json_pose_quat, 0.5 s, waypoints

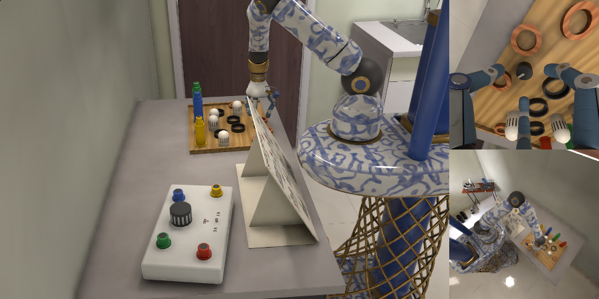R 298 -362 858, 0 0 -100, 99 15 0, 64, tips 0 -40 146, 35 20 146, -34 20 146. Base. Camera 494 1039 1552, -4 -86 -51, -100 6 -3
{"arm": {"position": [0.298, -0.362, 0.858], "rotation": [0.001, -0.652, -0.758, 0.000], "gripper": 0.064, "thumb": [0.000, -0.040, 0.146], "index": [0.035, 0.020, 0.146], "middle": [-0.034, 0.020, 0.146]}, "base": [0.000, 0.000, 0.000]}

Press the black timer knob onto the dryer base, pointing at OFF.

{"arm": {"position": [0.298, -0.362, 0.851], "rotation": [-0.001, -0.652, -0.758, 0.000], "gripper": 0.061, "thumb": [0.000, -0.038, 0.146], "index": [0.033, 0.019, 0.146], "middle": [-0.032, 0.019, 0.146]}}
